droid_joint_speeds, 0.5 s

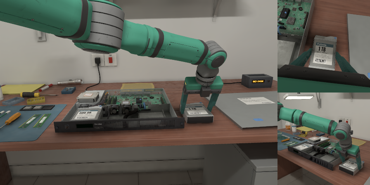R joints 70 75 93 39 125 67 -75, 156 -863 793, 33 -33 -89, -71 -71 0, 101. Camera -231 -126 1126, 67 -68 -30, -72 -69 -3

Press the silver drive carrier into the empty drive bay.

[-0.44, 0.13, 0.03, 0.76, 0.02, 0.28, -0.21, 0.29]
